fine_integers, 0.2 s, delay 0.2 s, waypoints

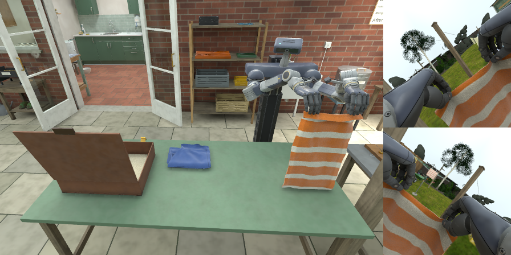R 772 -89 1290, 55 15 -82, 81 14 57, 0, tips 16 44 122, 20 58 126, 4 54 125, -12 51 122, -27 53 110. L 773 71 1290, 55 -16 -82, -80 16 -57, 0, tips 16 -45 122, 19 -59 126, 4 -58 126, -13 -51 121, -28 -53 109. Base. Camera 1671 -611 1744, -85 -5 -52, -5 100 -2
77186,-8850,129019,17197,20847,6937,0,1611,4426,12226,1994,5848,12577,417,5445,12485,-1210,5081,12156,-2714,5280,10957,77320,7120,128973,-16971,21094,-6945,0,1626,-4460,12217,1876,-5915,12588,394,-5777,12583,-1251,-5115,12127,-2756,-5285,10881,0,0,0

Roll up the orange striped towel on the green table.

75210,-8831,126889,16963,20775,7091,0,1906,6721,10995,1960,3928,11775,427,4883,12153,-1211,5076,12158,-2748,5327,10959,75294,7085,126788,-16884,20859,-7114,0,1863,-6785,11023,1955,-3978,11795,466,-4863,12137,-1252,-5109,12128,-2747,-5320,10882,29,44,-1
